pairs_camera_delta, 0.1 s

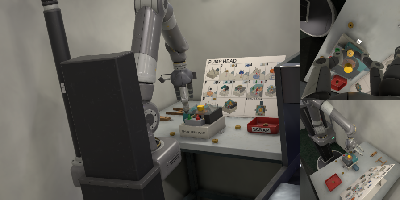R 162 28 1742, 16 96 24, 7 -25 97, 18, tips 0 -21 175, 30 126 156, 0 21 176, -30 126 155. Camera 597, -16 -96 -24

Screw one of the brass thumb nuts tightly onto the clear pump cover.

position x=-1 y=+0 z=+1 rotation rx=+4.0 ry=+23.5 rz=+5.8 grip=-15 thumb thumb_x=+0 thumb_y=+7 thumb_z=-2 index index_x=+0 index_y=+0 index_z=+0 middle middle_x=+0 middle_y=-8 middle_z=-3 ring ring_x=+0 ring_y=+0 ring_z=+0
